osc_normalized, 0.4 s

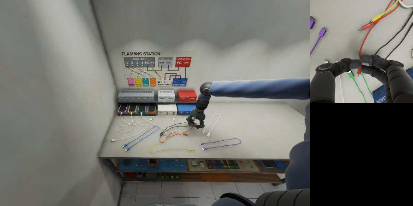R 628 -425 47, 0 0 -100, 82 58 0, 0, tips 0 -12 159, 15 6 159, -15 10 160. Base. Camera 139 -22 758, 76 -11 -65, -15 -99 -1

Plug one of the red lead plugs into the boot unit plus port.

[0.297, 0.195, 0.010, 0.005, 0.008, 0.740, 1.00, 0.000, 0.000, 0.000, 0.000, 0.000, 0.000, 0.000, 0.000, 0.000, 0.000, 0.000, 0.000]
